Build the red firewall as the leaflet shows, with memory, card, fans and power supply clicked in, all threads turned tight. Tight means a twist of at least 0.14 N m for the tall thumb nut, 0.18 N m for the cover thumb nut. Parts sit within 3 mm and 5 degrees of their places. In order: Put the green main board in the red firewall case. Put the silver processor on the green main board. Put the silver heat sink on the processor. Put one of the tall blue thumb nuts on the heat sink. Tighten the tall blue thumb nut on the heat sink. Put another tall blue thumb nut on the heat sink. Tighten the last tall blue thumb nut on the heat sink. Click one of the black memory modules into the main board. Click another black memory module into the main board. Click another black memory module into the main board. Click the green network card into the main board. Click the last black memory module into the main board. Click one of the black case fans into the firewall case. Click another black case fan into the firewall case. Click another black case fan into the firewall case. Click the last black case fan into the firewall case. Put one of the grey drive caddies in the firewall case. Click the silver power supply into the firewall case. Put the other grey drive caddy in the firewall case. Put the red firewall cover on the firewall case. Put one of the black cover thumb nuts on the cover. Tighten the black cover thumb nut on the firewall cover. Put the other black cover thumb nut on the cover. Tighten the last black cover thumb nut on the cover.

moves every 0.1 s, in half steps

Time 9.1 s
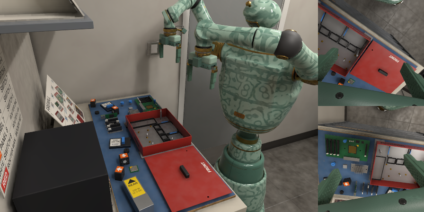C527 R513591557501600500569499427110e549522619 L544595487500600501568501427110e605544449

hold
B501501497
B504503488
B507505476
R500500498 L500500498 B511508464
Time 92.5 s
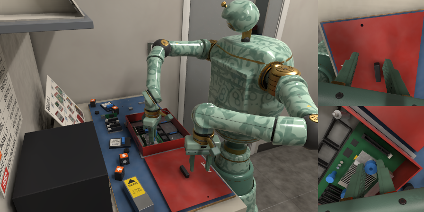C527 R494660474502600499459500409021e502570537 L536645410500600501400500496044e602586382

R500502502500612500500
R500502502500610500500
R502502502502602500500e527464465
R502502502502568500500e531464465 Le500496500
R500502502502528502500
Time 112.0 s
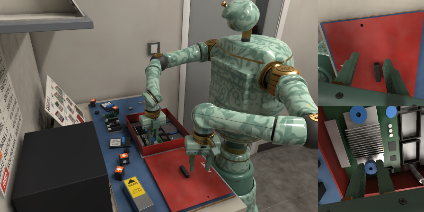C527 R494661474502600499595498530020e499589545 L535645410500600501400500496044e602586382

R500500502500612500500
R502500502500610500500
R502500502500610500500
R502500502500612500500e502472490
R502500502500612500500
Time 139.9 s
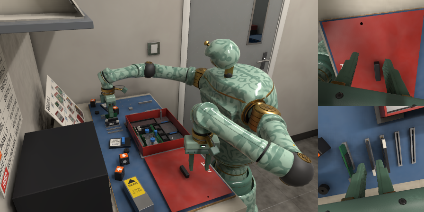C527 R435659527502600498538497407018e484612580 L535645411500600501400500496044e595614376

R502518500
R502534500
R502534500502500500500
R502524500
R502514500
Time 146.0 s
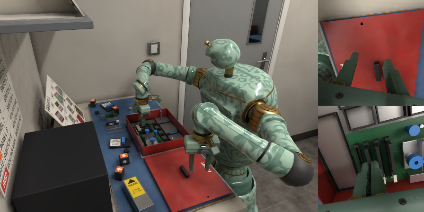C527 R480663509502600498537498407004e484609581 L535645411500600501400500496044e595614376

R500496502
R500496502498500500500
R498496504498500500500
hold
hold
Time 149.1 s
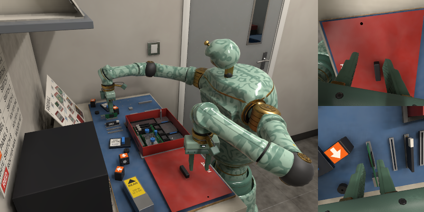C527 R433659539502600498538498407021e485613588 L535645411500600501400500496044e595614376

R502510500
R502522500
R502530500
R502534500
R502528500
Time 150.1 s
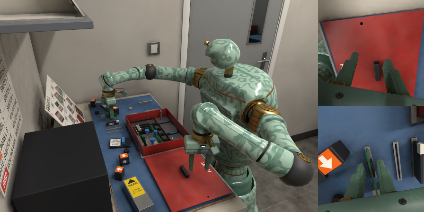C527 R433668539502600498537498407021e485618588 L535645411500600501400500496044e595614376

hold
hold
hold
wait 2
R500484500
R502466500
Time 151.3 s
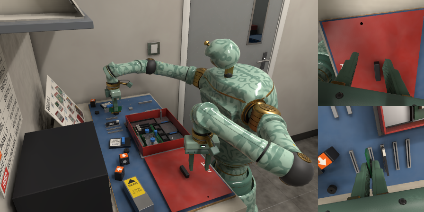C527 R444652527501600499538498407007e485608586 L535645411500600501400500496044e595614376

R576488418
R576494418
R576494418
R576496416
R576496416
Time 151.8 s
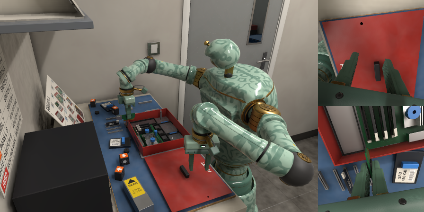C527 R464650505502600499537499407007e484603576 L535645411500600501400500496044e595614376

R576496418
R576496418
R576494418
R576494418e508492424
R574498420e512494424
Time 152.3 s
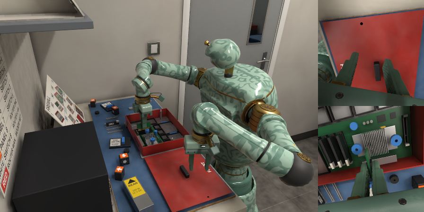C527 R485649483502600500537499407007e485598557 L535645411500600501400500496044e595613376

R574504420e518490422
R566520430e516504430
R551538443
R529546467
R512540488
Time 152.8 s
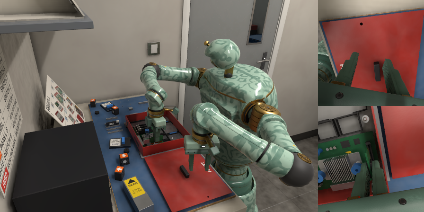C527 R498657468503600500537499407007e489601540 L535645411500600501400500496044e595614376

R504524500
hold
hold
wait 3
R498504502
R498508502
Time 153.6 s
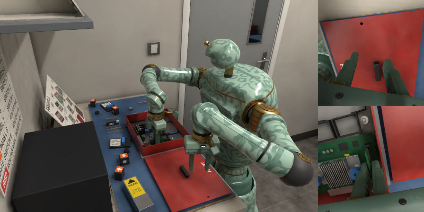C527 R498660468503600499537498407007e488603540 L535645411500600501400500496044e595614376

R498512500
R500514500
R502512500
R500508500
R500508500
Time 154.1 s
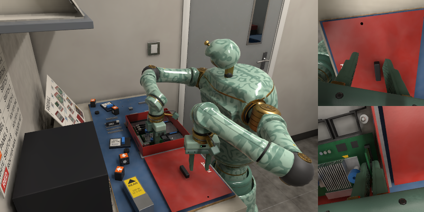C527 R498662468502600499537498407007e488604540 L535645411500600501400500496044e595614376

hold
hold
hold
R500508502
R500510502
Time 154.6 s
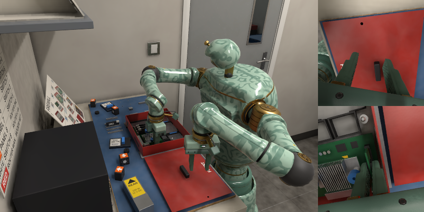C527 R498663468502600499537498407007e488605540 L536645411500600501400500496044e595614376

R500516502
R500522502
R500524500504500496500
R500526500504500494500
R500526502500500500500
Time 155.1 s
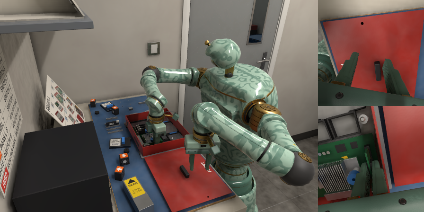C527 R498663468502600499537498407007e488605540 L536645411500600501400500496044e595614377

R500526502498500504500
R500526502502500498500
R498522502506500490500
R500522502502500496500
R500520502498500504500
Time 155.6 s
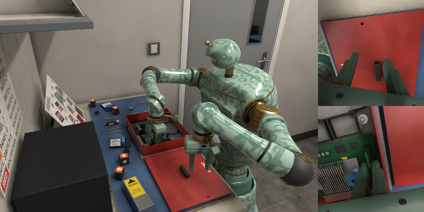C527 R498664468502600499537498407007e488606540 L536645411500600501400500496044e595614376

R500520502500500500500
R498520502504500494500
R500520502504500496500
R500520502500500502500
R500514502
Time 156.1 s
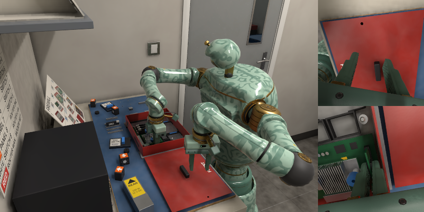C527 R498664468502600499537498407007e488605540 L536645411500600501400500496044e595614376

R500506502
R500500502502500502500
R500496502
hold
R500498502
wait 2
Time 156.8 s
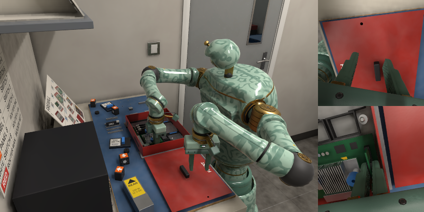C527 R498664468502600499537499407007e488605540 L535645411500600501400500496044e595614376

R500498502500500500510
R500498502500500500504
R500494502
R500476500
R500456500
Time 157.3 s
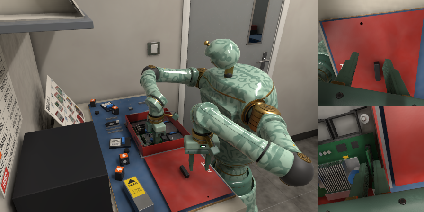C527 R498662468502600499537499407011e488604540 L535645411500600501400500496044e595614376

R498448508
R491450522500502500500
R477468549500506498500
R464484577500508498507e480498578
R458496595500510500500
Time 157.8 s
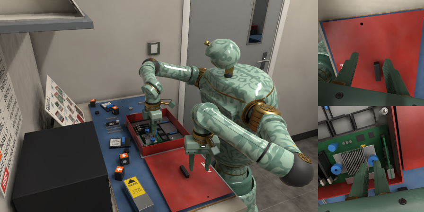C527 R493652478503600499534498406013e487598551 L535645411500600501400500496044e595614376

R455500599502510500500
R455502599502510500500
R455502599502510500500
R455504599500510500500
R453504601500510500500
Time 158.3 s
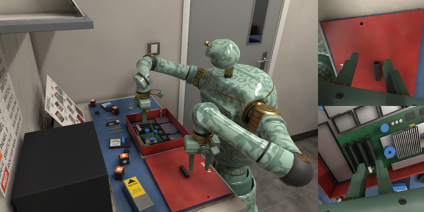C527 R481652504502600498525498403018e485599577 L535645411500600501400500496044e595614376

R453504599502510500500
R455502599502510500500e518522580
R455502599502510500500
R455504599502510500500
R455504599502512500500
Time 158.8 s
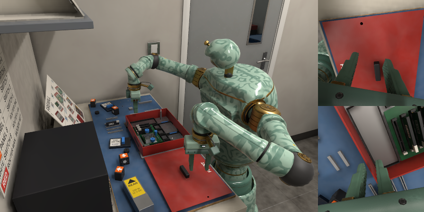C527 R468653531502600498516498401018e491604600 L535645411500600501400500496044e595614376

R455502597502512500500
R453502599500510500500
R455502597500510500500
R456502595502510500500
R460502589502508502500
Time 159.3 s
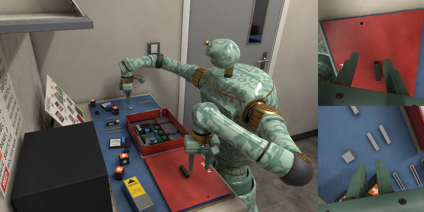C527 R456654557502600498506498400018e499608614 L535645411500600501400500496044e595614376

R468502569502506502500
R481500546500506500500
R489498520
R498498504
hold
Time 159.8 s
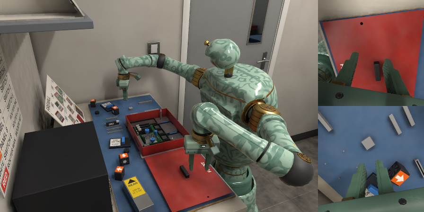C527 R450654568501600498502498400018e502610618 L535645411500600501400500496044e595614376

hold
B500500501
B500498509
B500494525
B499490542
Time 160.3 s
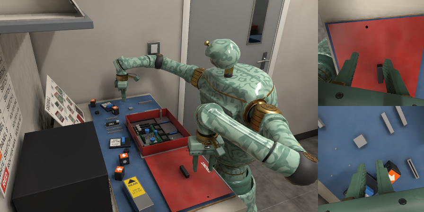C527 R448654561501600498507498400018e498610615 L540645409500600501400500491044e599614377

B499487555
B499485563
B499484567
B499484565
B500486558
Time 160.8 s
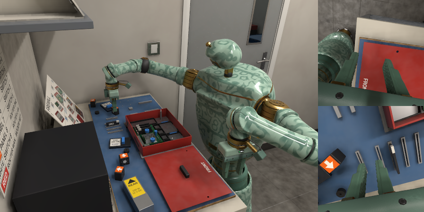C527 R439654531502600498530498405018e476610595 L565645404500600501405500468044e629614387

B500489547
B500492531
B500496514
hold
R500500502
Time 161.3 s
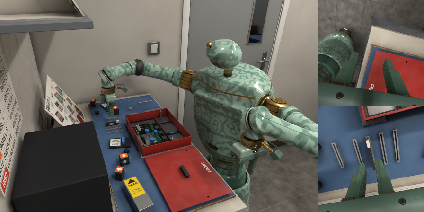C527 R438654520502600499538498407018e468610585 L573645404500600501408500461044e641614393

hold
hold
hold
R504512500
R506526500
R504542500502502500500
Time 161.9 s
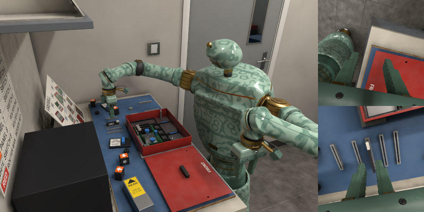C527 R439657520502600499538498407018e468611586 L573645404500600501408500461044e641614393

R502550502
R500540502500500500500
R500524502
R500510500
hold
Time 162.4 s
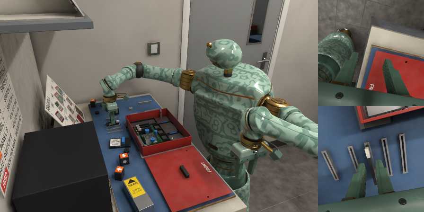C527 R439666520502600499537499407018e468614586 L573645404500600501408500461044e641614393

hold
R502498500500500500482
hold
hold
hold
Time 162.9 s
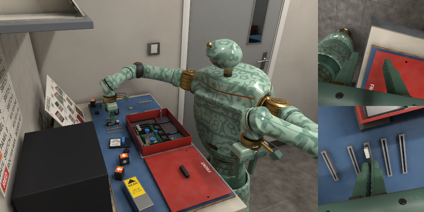C527 R439666520502600499537499407004e468614586 L573645404500600501408500461044e641614393

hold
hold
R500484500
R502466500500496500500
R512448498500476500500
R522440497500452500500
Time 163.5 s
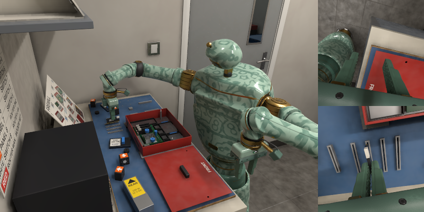C527 R440658520502600499548498412005e468612586 L573645404500600501408500461044e641614393

R532448495500428500500
R540462493500410498500
R542474493500404498500
R542482493500404498500
R542486493500402500500
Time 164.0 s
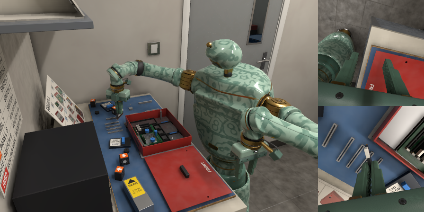C527 R451650518502600500598498478004e468611586 L573645404500600501408500461044e641614393

R544490491500400500500
R544492491500402498500
R542494493500404498500
R542496493500402500500
R544498493500402500500
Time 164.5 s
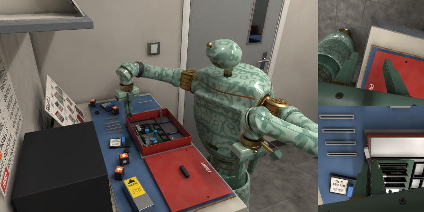C527 R462648516502600500576499565004e468613585 L573645404500600501408500461044e641614393

R544498491500402498500
R542500491500402498500
R542504491500402500500
R542510493498402500500
R542520493500408498500
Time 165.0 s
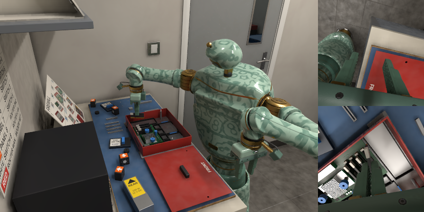C527 R474650514501600500494500600004e466617582 L573645404500600501408500461044e641614393

R536530495500420498500e498520494
R522538497500448500500e500518502
R510538500498476500500
R504524500
R502506500500498500500
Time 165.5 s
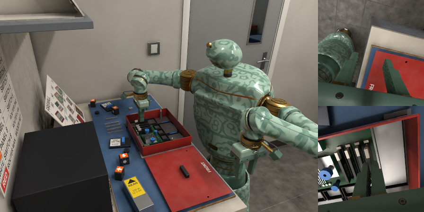C527 R478658513502600500462501593004e466622582 L573645404500600501408500461044e641614393

hold
hold
hold
R500504502
R500510502498502500500
R500512500
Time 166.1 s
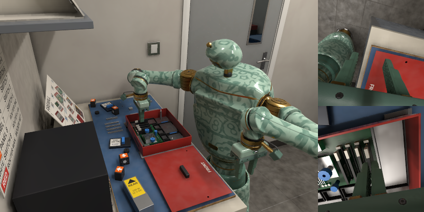C527 R478659513502600500462501593004e466623582 L573645404500600501408500461044e641614393

R500514500
R502512500
R500510502
hold
hold
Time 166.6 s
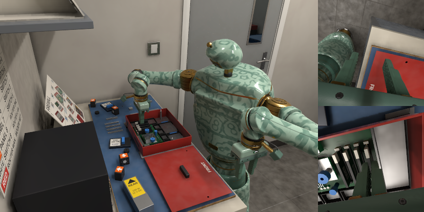C527 R478661513502600499463501593004e467624583 L573645404500600501408500461044e641614393

hold
hold
R500508500
R500512500500498500500
R500516500
R500522500
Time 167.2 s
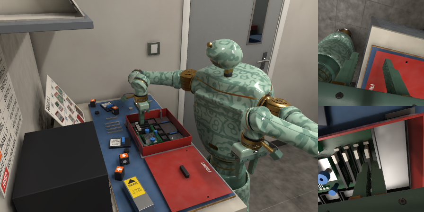C527 R478661513501600499462502593004e467624583 L573645404499600501408500461044e641614393

R500524500502500496500
R500526500
R500526502500500502500
R502528502498500506500
R500526502502500498500
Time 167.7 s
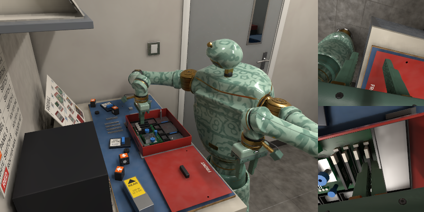C527 R478662513499600498462502593004e467625583 L573645404499600501408500461044e641614393

R498524500506500490500
R500522502502500496500
R502520502498500506500
R500520502500500502500
R500520502504500492500
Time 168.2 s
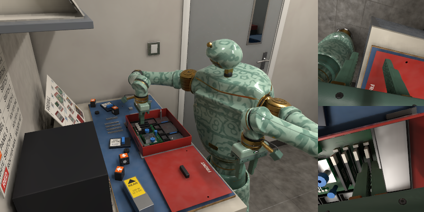C527 R478663513500600499462501593004e467625583 L573645404500600501408500461044e641614393

R500520502502500494500
R500518502500500502500
R500512502
R500506502
R500500502498500500500
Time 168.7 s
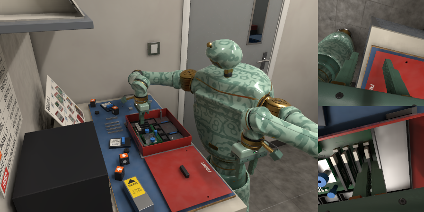C527 R478663513501600499462501593004e467625583 L573645404500600501408500461044e641614393

R500496502
R500496504498500500500
R500496504498500500500
hold
hold
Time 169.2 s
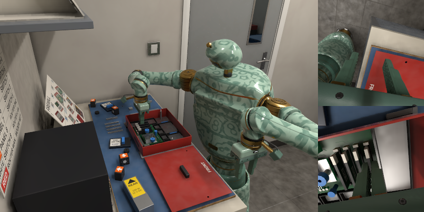C527 R478663513502600497462504593004e467625584 L573645404500600501408500461044e641614393

R500496504500500500510
R500496504500500500505
R500498502
hold
R500494500
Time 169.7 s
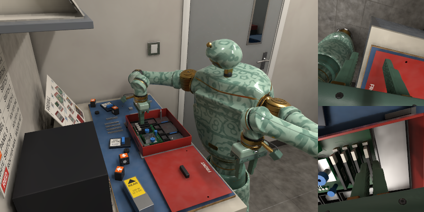C527 R478662514502600497462504593007e468625585 L573645404500600501408500461044e641614393

R500482500502500500500
R500468496
R498456488502500500500
R493460466
R486474434502502500500
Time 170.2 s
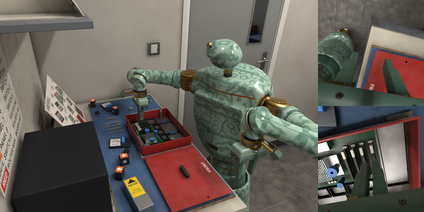C527 R477654510502600498463502593007e466620579 L573645404500600501408500461044e641614393

R482488410500502500535
R481496399500502500500
R479498397
R479498397500502502500
R479500397
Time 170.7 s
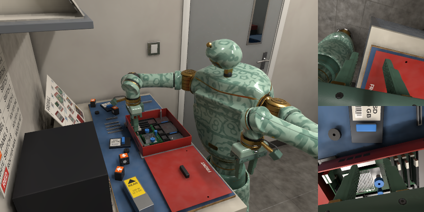C527 R471652484503600500464501593042e463619552 L573645404500600501408500461044e641614393

R479502397e517510398
R479502397498502502500e525512397
R479502395
R479504401500502502500
R480508413
